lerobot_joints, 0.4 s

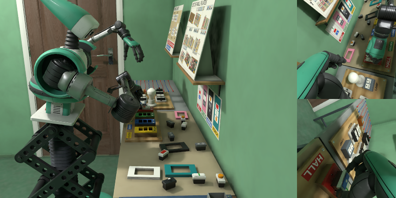R joints 68 5 -83 109 30 -68 0, 367 211 70, 51 1 -86, -2 100 -1, 26, tips 15 18 124, 15 72 125, 7 45 63, -10 43 55, -22 42 50. L joints 100 113 -60 124 125 -82 -27, 320 369 302, 2 0 -100, -71 70 -1, 96, tips 15 12 123, 21 -106 124, 4 -106 125, -13 -107 122, -28 -104 102. Torso joints 218. Base. Camera 369 -1270 546, 3 96 -29, 100 -3 0
{"right_j1.pos": 68.4, "right_j2.pos": 4.9, "right_j3.pos": -83.4, "right_j4.pos": 109.0, "right_j5.pos": 30.4, "right_j6.pos": -68.2, "right_j7.pos": 0.2, "right_grip.pos": 27, "right_thumb_x.pos": 14.9, "right_thumb_y.pos": 18.2, "right_thumb_z.pos": 124.4, "right_index_x.pos": 14.9, "right_index_y.pos": 72.2, "right_index_z.pos": 125.3, "right_middle_x.pos": 6.6, "right_middle_y.pos": 45.2, "right_middle_z.pos": 62.6, "right_ring_x.pos": -9.9, "right_ring_y.pos": 43.4, "right_ring_z.pos": 55.4, "right_little_x.pos": -21.9, "right_little_y.pos": 41.7, "right_little_z.pos": 50.5, "left_j1.pos": 100.3, "left_j2.pos": 113.2, "left_j3.pos": -60.4, "left_j4.pos": 124.1, "left_j5.pos": 125.2, "left_j6.pos": -81.8, "left_j7.pos": -27.4, "left_grip.pos": 100, "left_thumb_x.pos": 15.0, "left_thumb_y.pos": 12.0, "left_thumb_z.pos": 123.1, "left_index_x.pos": 21.1, "left_index_y.pos": -105.7, "left_index_z.pos": 124.2, "left_middle_x.pos": 4.0, "left_middle_y.pos": -106.2, "left_middle_z.pos": 125.3, "left_ring_x.pos": -12.5, "left_ring_y.pos": -106.9, "left_ring_z.pos": 121.5, "left_little_x.pos": -28.1, "left_little_y.pos": -104.4, "left_little_z.pos": 102.2, "t1.pos": 218.4, "forward.pos": 0.0, "left.pos": 0.0, "turn_left.pos": 0.0}

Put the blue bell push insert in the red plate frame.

{"right_j1.pos": 67.5, "right_j2.pos": 5.1, "right_j3.pos": -84.2, "right_j4.pos": 108.4, "right_j5.pos": 29.3, "right_j6.pos": -67.0, "right_j7.pos": 0.2, "right_grip.pos": 11, "right_thumb_x.pos": 15.7, "right_thumb_y.pos": 29.8, "right_thumb_z.pos": 122.8, "right_index_x.pos": 16.1, "right_index_y.pos": 61.2, "right_index_z.pos": 123.3, "right_middle_x.pos": 6.6, "right_middle_y.pos": 44.8, "right_middle_z.pos": 63.0, "right_ring_x.pos": -10.0, "right_ring_y.pos": 42.8, "right_ring_z.pos": 55.6, "right_little_x.pos": -21.5, "right_little_y.pos": 41.7, "right_little_z.pos": 50.5, "left_j1.pos": 100.3, "left_j2.pos": 113.2, "left_j3.pos": -60.4, "left_j4.pos": 124.1, "left_j5.pos": 125.2, "left_j6.pos": -81.8, "left_j7.pos": -27.4, "left_grip.pos": 100, "left_thumb_x.pos": 15.0, "left_thumb_y.pos": 12.0, "left_thumb_z.pos": 123.1, "left_index_x.pos": 21.1, "left_index_y.pos": -105.7, "left_index_z.pos": 124.2, "left_middle_x.pos": 4.0, "left_middle_y.pos": -106.2, "left_middle_z.pos": 125.3, "left_ring_x.pos": -12.5, "left_ring_y.pos": -106.9, "left_ring_z.pos": 121.5, "left_little_x.pos": -28.1, "left_little_y.pos": -104.4, "left_little_z.pos": 102.2, "t1.pos": 218.4, "forward.pos": 0.1, "left.pos": 0.0, "turn_left.pos": 0.0}
